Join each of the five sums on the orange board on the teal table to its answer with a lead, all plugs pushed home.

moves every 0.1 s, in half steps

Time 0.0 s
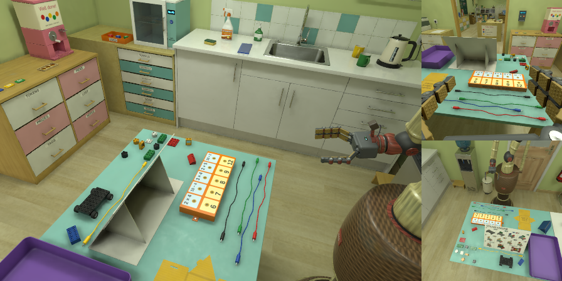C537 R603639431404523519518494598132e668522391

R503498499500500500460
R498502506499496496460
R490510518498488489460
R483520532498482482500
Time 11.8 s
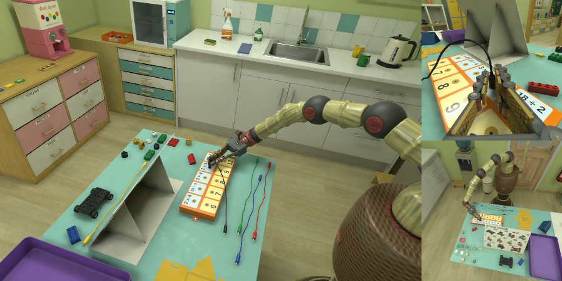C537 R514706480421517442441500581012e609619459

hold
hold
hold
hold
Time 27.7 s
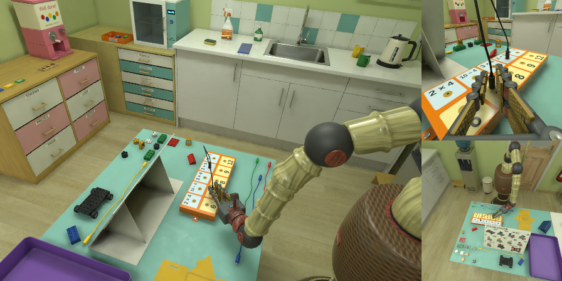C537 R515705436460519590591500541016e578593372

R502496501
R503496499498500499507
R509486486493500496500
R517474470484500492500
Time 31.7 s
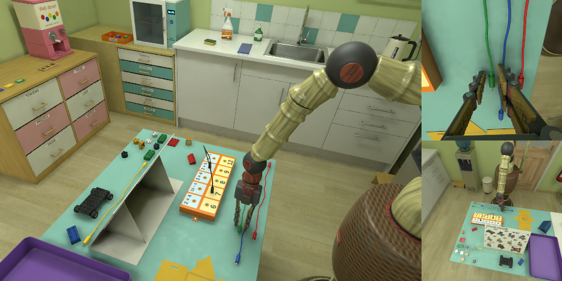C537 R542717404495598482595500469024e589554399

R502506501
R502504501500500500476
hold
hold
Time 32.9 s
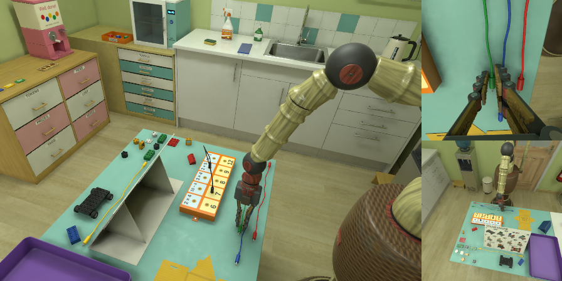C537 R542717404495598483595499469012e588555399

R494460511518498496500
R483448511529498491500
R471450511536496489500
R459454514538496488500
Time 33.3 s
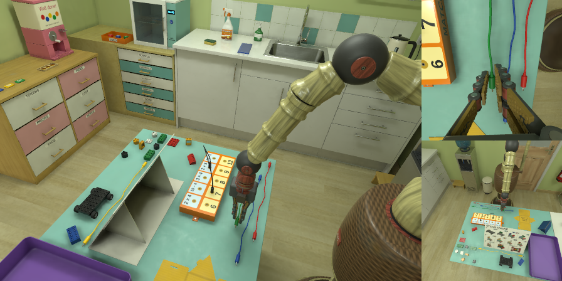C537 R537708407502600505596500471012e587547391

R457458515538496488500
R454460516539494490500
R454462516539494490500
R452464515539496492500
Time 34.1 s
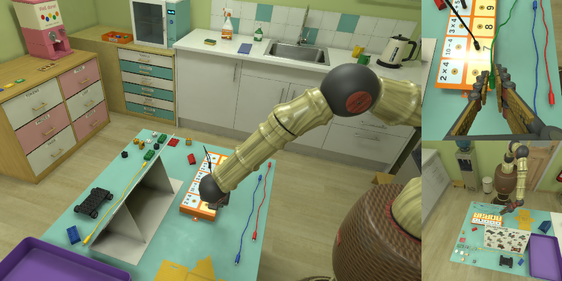C537 R516695413513581558598500479012e576557371

R451482519541492493500
R451486519540492495500
R452486522540492495500
R457490527540492495500
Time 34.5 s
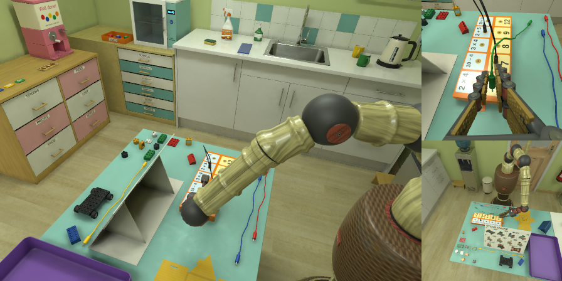C537 R505693417513560579599499484012e568571365

R463496534540492495500
R470502545539494497500
R479506556539494497500
R493512570539494497500
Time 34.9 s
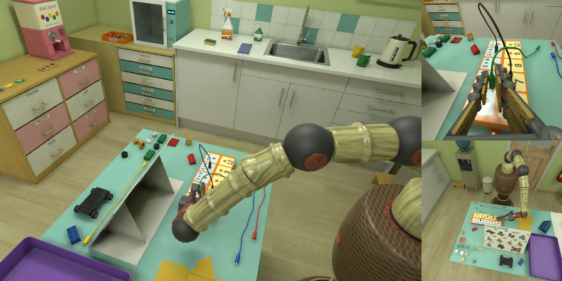C537 R499695426513539591599499487012e562589364

R506518576535494497500
R510520565526496498500
R507516547517498500500
R504506525510498501500
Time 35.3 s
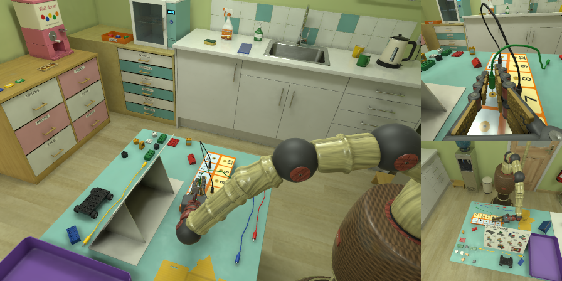C537 R500700440511519598599500489012e560604370

R504498508
hold
hold
hold
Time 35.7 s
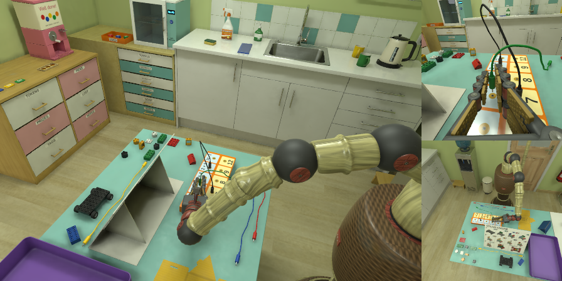C537 R500700440510518598599500490012e560605370

hold
hold
hold
R502502501501500498500
R503508499
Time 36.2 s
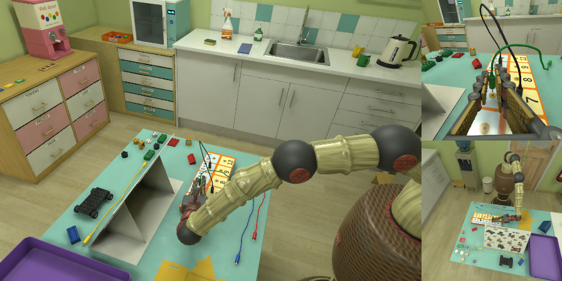C537 R500700440511518598599500489012e560606370

R503510499
R502506501
R502502501
R504502501
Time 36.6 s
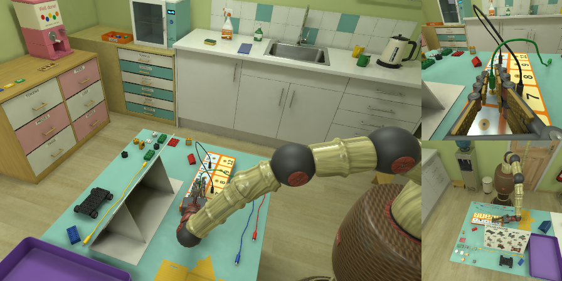C537 R500702440510518598599500489012e560608370

R504504501
R504506501
hold
hold
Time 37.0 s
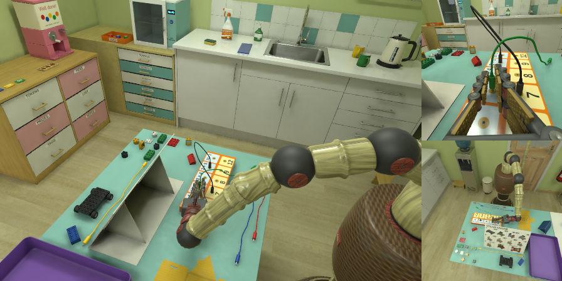C537 R500703440510517598599500489012e560609370

hold
R504506501
R503510503
R503512503
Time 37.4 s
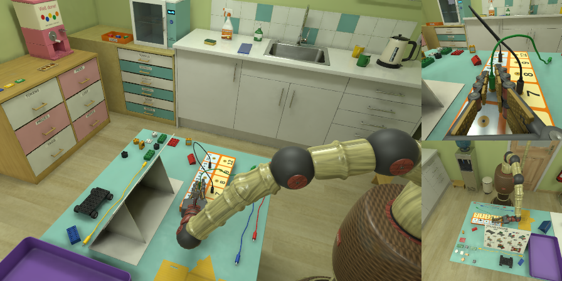C537 R500704440511517598599499489012e559611370

R503512503
R503516503
R503518503
R503514503
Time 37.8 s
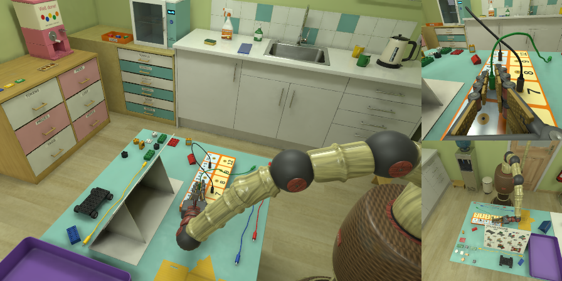C537 R500706440511516598599500489012e559613370

hold
hold
hold
R503504503
R504496501496498501511
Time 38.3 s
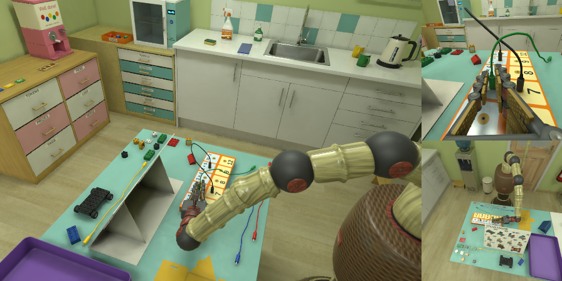C537 R500706440511516598599500489012e559613370

hold
R502494501
hold
R504494501500500500500
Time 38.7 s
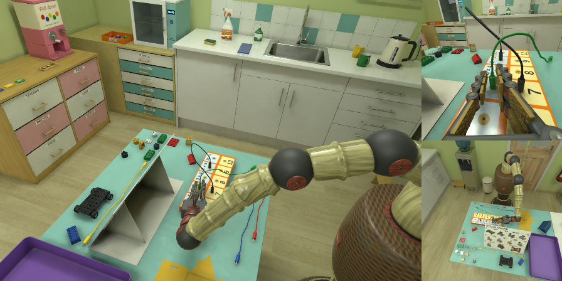C537 R500706440510518598599499490020e559611370

hold
R504494495497500501507
R500482468489500502500
R497468440478500503500
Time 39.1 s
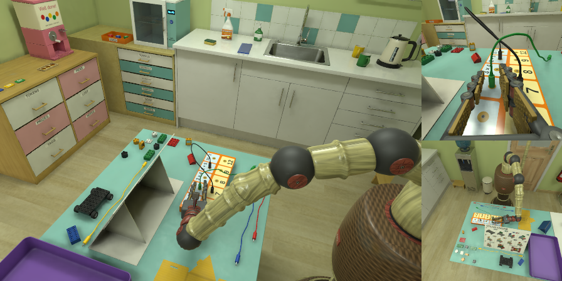C537 R500705437510521597599499490030e560608369

R503456431469504504500
R515456438463508504500
R531460466462512506500
R546464495464516507500
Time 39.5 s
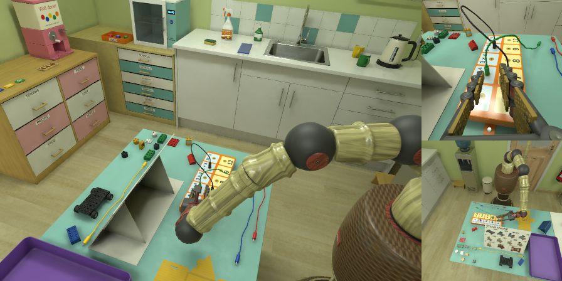C537 R502696424513544589599500486030e563586365

R561470521464520507500
R570472537466522507500
R578474550468524508500
R582476558470526509500
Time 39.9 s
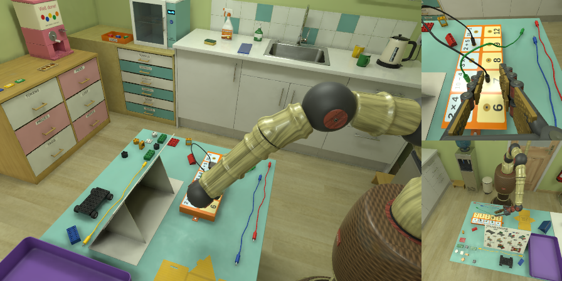C537 R517691431521566572596500471030e571566375

R582480564471526509500
R579486565471526511500
R574490568472526514500
R571492569472526514500
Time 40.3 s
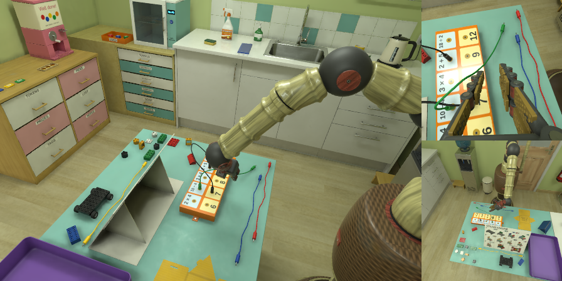C537 R533689445527581552589501454030e582553391

R569496570474524514500
R564500571475524517500
R563502570475526517500
R560504571477524517500
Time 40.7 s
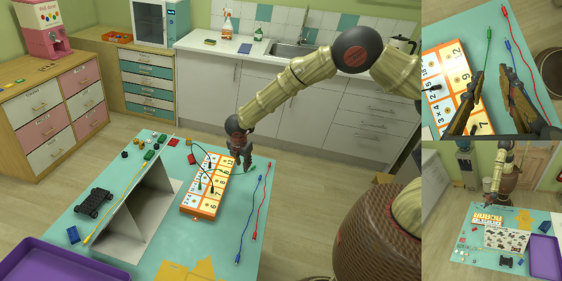C537 R547689461523593529578500438030e593546407

R557510573478524520500
R556512572480524521500
R553512573480524521500
R552514571482524521500
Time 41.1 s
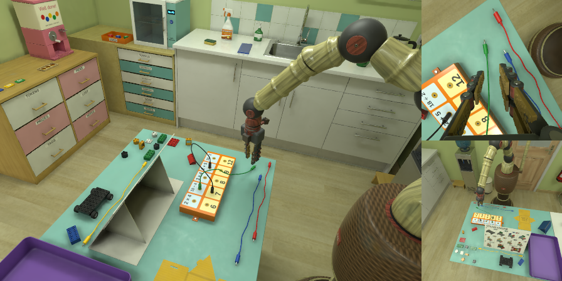C537 R559692477512599510566500425030e604546423

R548514563484522522500
R540510550487522519500
R522502529494532511500
R506498506499548502500
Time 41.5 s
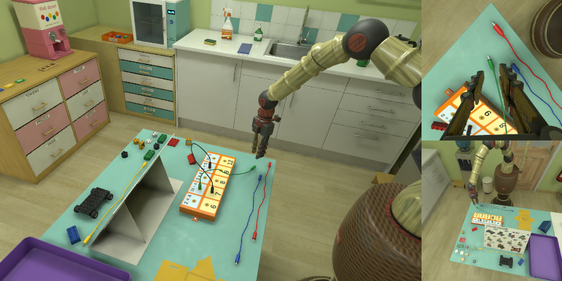C537 R567695489500600499549499413030e612548434

R499496496503572499500
R499496496503592499500
R501496496500600500500
R503496499500602500500
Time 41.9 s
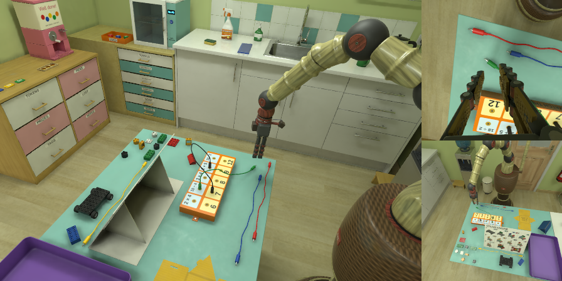C537 R567695488500600500487500401030e612548434

R503498499500602500500
R501496498500602500500
R501496496500604500500
R501496496500604500500
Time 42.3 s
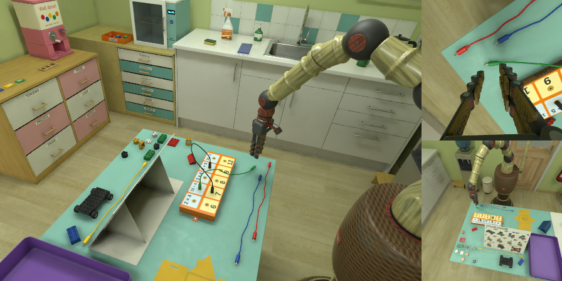C537 R567695489500600500421500439030e612548434

R501496496500602500500
R501496498500602500500
R501496498500604500500
R501498498500600500500
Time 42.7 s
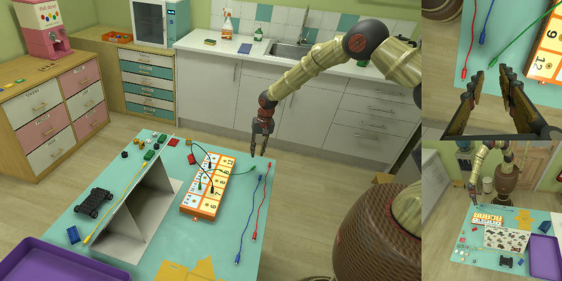C537 R567695489500600500401500513030e612548434

R501496496500580500500
R501498496503560499500
R501510496510540495500
R500522494517524489500
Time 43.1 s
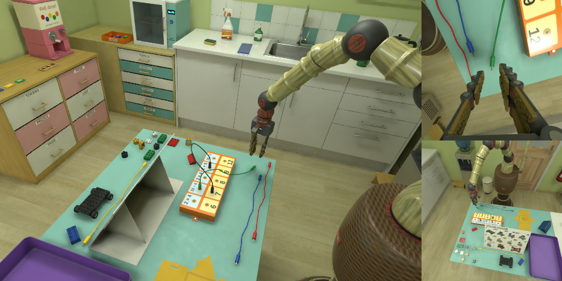C537 R567696489502600502418500557030e611548433

R498526493518518485500
R496524494517516487500
R499514497511510491500
hold
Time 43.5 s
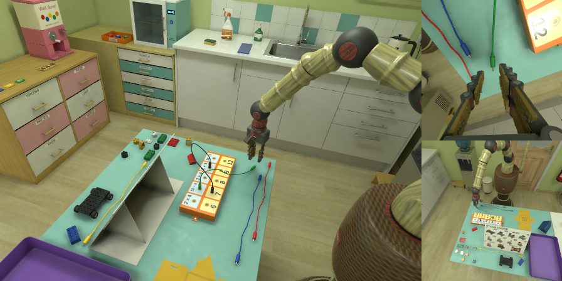C537 R566702488512598513425501566030e605553431

R503494499502500501500
hold
hold
hold
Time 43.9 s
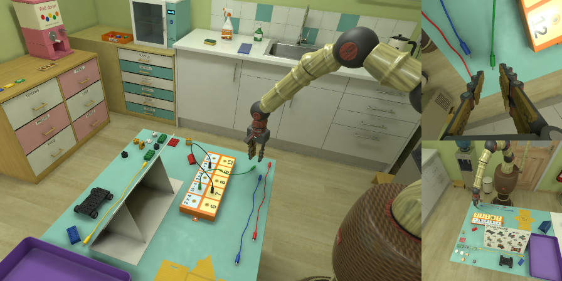C537 R566702488512598513425500567030e605552430

hold
R499496496
R500496494
hold
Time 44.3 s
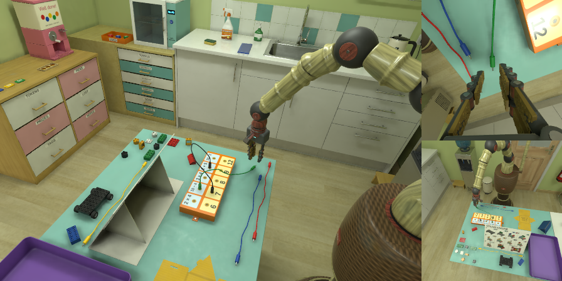C537 R566702487512598513425500566030e605552430

hold
hold
R489526490500500500494
R479554480
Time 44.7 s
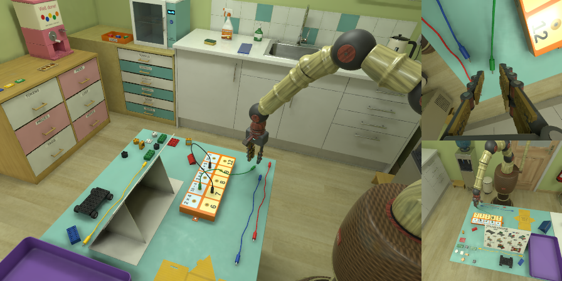C537 R565706486512598513425500567030e604554431

R483566481
R492554493
R501536496
R503518497
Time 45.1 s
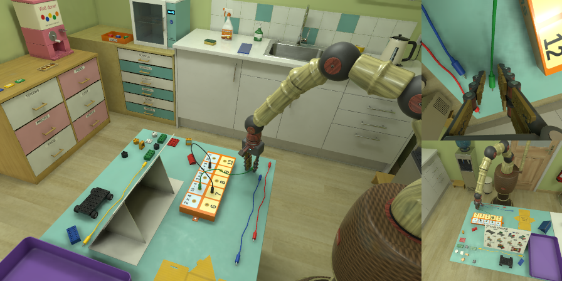C537 R563717485512598513425501567024e599563432

R501504498
hold
R501502496
R501502496500498500476
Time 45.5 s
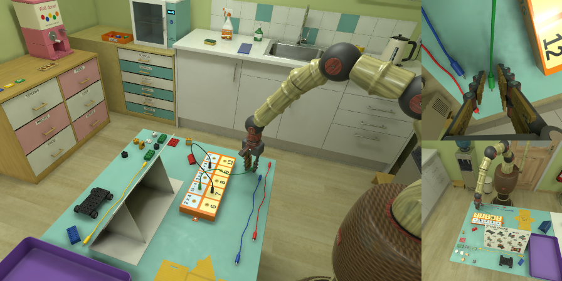C537 R563717485512598514425500566024e599564433

hold
hold
hold
hold
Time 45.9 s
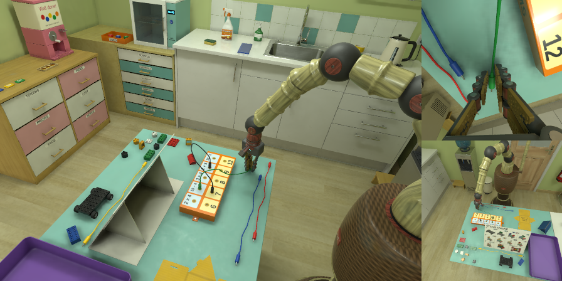C537 R562717485511598514425499566013e599564433

hold
hold
hold
hold
